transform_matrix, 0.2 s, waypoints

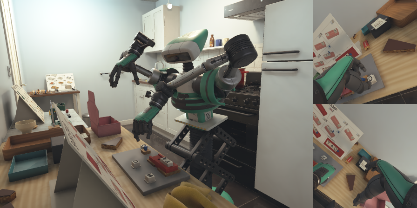R 496 31 290, 0 0 -100, 100 0 0, 96, tips 15 -12 123, 21 106 124, 4 106 125, -13 107 122, -28 104 102. L 498 153 69, 3 1 -100, -100 1 -3, 20, tips 15 -22 124, 15 -71 125, 6 -43 74, -10 -40 66, -22 -39 59. Base. Camera 931 864 371, -57 -80 -19, -81 59 -4
right matrix: 0.000 1.000 -0.001 0.496 1.000 0.000 0.000 0.031 0.000 -0.001 -1.000 0.290; gripper: 0.096; thumb: 0.015 -0.012 0.123; index: 0.021 0.106 0.124; middle: 0.004 0.106 0.125; ring: -0.013 0.107 0.122; little: -0.028 0.104 0.102
left matrix: -0.007 -0.999 0.032 0.498 -1.000 0.007 0.007 0.153 -0.007 -0.032 -0.999 0.069; gripper: 0.020; thumb: 0.015 -0.022 0.124; index: 0.015 -0.071 0.125; middle: 0.006 -0.043 0.074; ring: -0.010 -0.040 0.066; little: -0.022 -0.039 0.059
base: 0.000 0.000 0.000

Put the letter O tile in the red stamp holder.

right matrix: 0.000 1.000 -0.001 0.496 1.000 0.000 0.001 0.031 0.001 -0.001 -1.000 0.289
left matrix: -0.007 -0.999 0.031 0.497 -1.000 0.007 0.007 0.155 -0.007 -0.031 -0.999 0.052; gripper: 0.021; thumb: 0.015 -0.022 0.125; ring: -0.010 -0.040 0.065; little: -0.021 -0.039 0.059
